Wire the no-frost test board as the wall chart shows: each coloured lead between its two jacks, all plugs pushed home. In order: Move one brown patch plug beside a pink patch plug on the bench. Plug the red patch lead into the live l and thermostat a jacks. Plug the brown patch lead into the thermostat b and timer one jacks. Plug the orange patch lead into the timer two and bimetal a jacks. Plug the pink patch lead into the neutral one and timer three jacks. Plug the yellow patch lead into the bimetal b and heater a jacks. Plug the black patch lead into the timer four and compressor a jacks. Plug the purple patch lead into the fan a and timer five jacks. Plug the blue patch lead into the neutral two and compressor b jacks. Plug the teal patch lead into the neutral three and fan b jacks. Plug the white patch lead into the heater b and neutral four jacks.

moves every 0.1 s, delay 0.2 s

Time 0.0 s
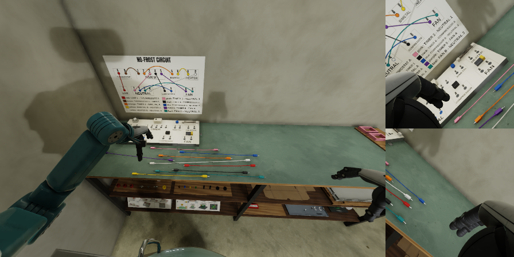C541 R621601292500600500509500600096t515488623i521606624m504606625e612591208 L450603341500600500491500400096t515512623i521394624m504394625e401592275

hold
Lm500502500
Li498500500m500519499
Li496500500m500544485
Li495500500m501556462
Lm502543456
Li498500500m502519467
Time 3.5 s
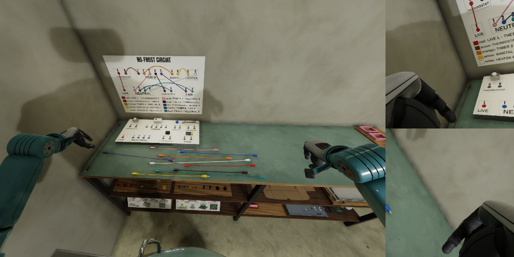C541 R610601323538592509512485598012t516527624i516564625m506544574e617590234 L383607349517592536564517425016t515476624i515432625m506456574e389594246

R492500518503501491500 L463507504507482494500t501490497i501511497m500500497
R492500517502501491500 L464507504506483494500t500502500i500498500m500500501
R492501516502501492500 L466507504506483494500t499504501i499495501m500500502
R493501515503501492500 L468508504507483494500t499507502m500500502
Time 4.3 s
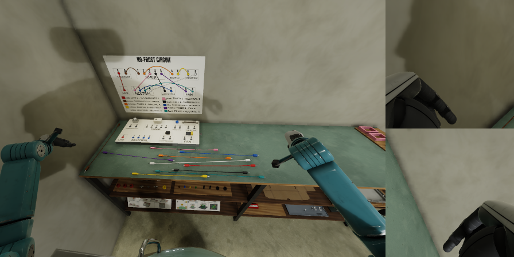C541 R605601337560579513511475596014t515527625i515567625m506544574e609594248 L353612353511579560594511469013t515473624i515434625m506456574e398600252

R496502508503501491500 L483510502507482494500e513504514
R496502508503501492500 L485509502506482493500e513503515
R497501506502501494500 L489507501504487495500e510502513
R498500503 L494504500502494498500
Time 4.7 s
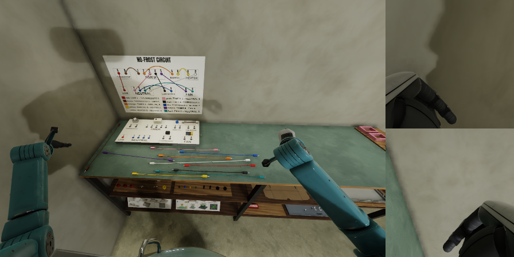C541 R603601341570570515510470595014t515527625i515567625m506544574e605595252 L344616354502573569600503493013t515473624i515434625m506456574e403602258

R500500500500500499500
hold
L501500500500500500500
B499500500
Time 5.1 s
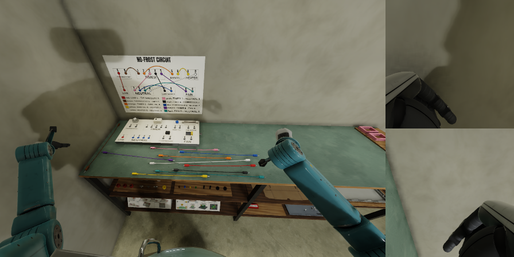C541 R603601342573567515509469595014t515527625i515567625m506544574e604596253 L342617355499571571600500502013t515473624i515434625m506456574e406602261

B491500500
B480500500
B474500500
L499498496 B481500500
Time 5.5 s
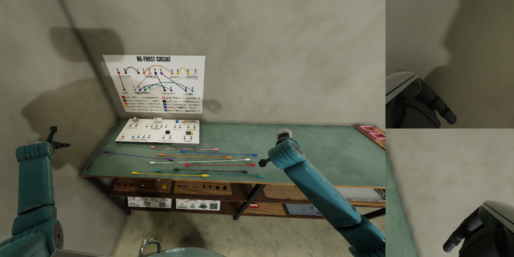C541 R603602342572567515509469595014t515527625i515567625m506544574e604596253 L342618354499571570600500502013t515473624i515434625m506456574e406602261

hold
hold
hold
hold
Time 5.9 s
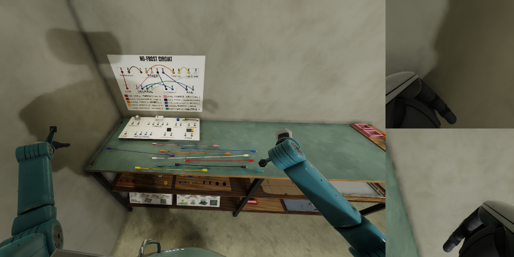C541 R603601342572567515509469595014t515527625i515567625m506544574e604596254 L342617355499570571600500502013t515473624i515434625m506456574e406602262

hold
hold
hold
hold
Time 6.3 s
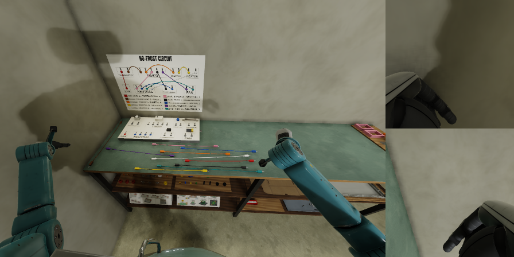C541 R603601342573567515509469595014t515527625i515567625m506544574e604596254 L342617355499571571600500502013t515473624i515434625m506456574e406602262

R500503499e497506499 L500503499e503504502
R500508499e493514498 L500508499e507510505
R500514500e491522498 L500514500e509517507
R500519501e491527499 L500519501e509522508
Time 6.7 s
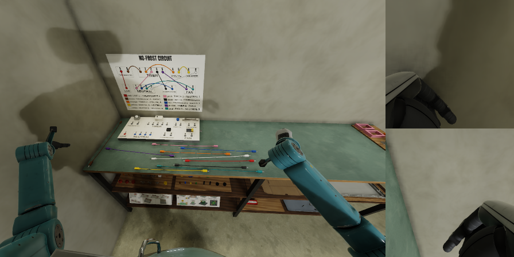C541 R603601342572567515509469595014t515527625i515567625m506544574e603596253 L342617355499571571600500502013t515473624i515434625m506456574e406602262

R500524500e491530498 L500524501e509525507
R500528500e491531497 L500528500e509525506
R500527500e492529497 L500527500e508524505
R500525500e493527498 L500524500e506523505
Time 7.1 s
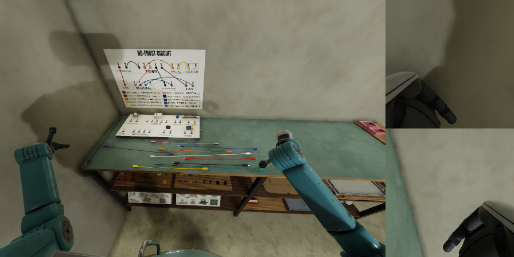C541 R603602341572567515509469595014t515527625i515567625m506544574e599598251 L342618354499571571600500502013t515473624i515434625m506456574e410602263

R500520500e495525500 L500521500e504522504
R500521500e496525501 L500520500e503522504
R500522500e495526500 L500521500e504523504
R500521500e495526501 L500521500e504523504
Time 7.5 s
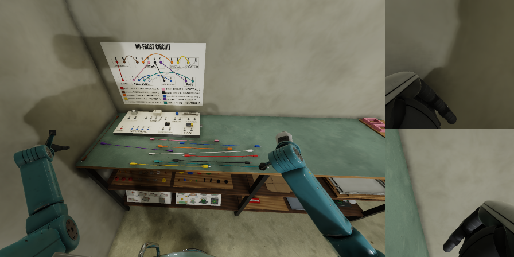C541 R602603340572567515509469595014t515527625i515567625m506544574e597602248 L342619352499571571600500502013t515473624i515434625m506456574e412604264

R500521500e495525501 L500522500e504523504
R500522500e495525500 L500523500e504523504
R500521500e495525501 L500521500e503523504
R500522500e495526501 L500521500e503523504
